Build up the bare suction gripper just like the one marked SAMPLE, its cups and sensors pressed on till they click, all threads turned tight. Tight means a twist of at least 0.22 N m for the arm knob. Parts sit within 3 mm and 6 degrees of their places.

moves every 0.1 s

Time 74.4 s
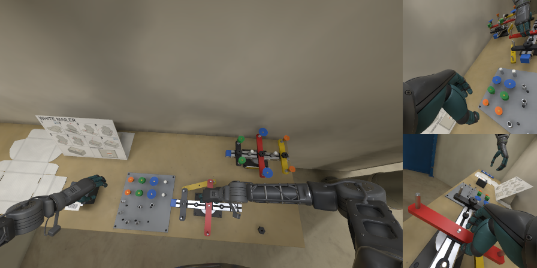C567 R511708247498599488400499509035t515522624i525572625m507572626r490542557e615617247 L389675258500600500443500418045t515483624i521423626m504423625r488423622e361552191

Rr500499506
Rr500499505
Rt500501500r500499504
hold
hold
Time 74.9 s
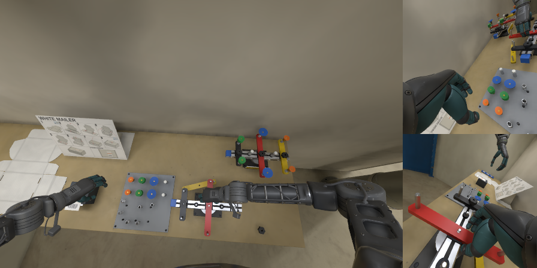C567 R511708247498599488400499509037t515520624i523573625m507573625r490540565e615617247 L389675258500600500443500418045t515483624i521423626m504423625r488423622e361552191

R505488500500502500500t500497500i500503500m499503500
R512478501500506500500
R526478501501511500500
R537484501501516500500
R543492501501519499500
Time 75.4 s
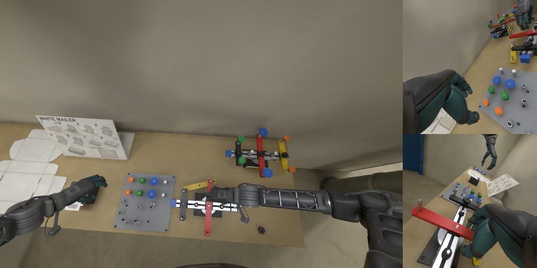C567 R521700247497599489403499524043t515518624i524575625m506576625r490540566e626611237 L389675258500600500443500418045t515483624i521423626m504423625r488423622e361552191

R543499503502519499500
R542503502502519499500
R542504502501519500500
R543506502501519500500
R543507503501520499500
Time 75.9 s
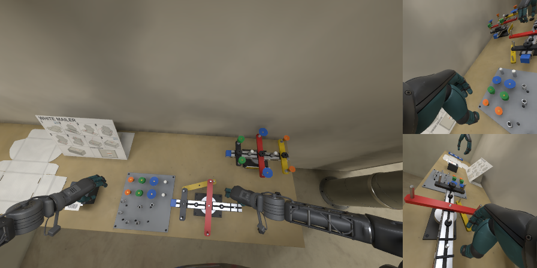C567 R544700248495600493417500556043t515518624i524575625m506576625r490540566e638600219 L389675258500600500443500418045t515483624i521423626m504423625r488423622e361552191

R542510502501520498500
R542512502501519499500
R542513502501519499500
R542514503501520498500
R541514503501520498500
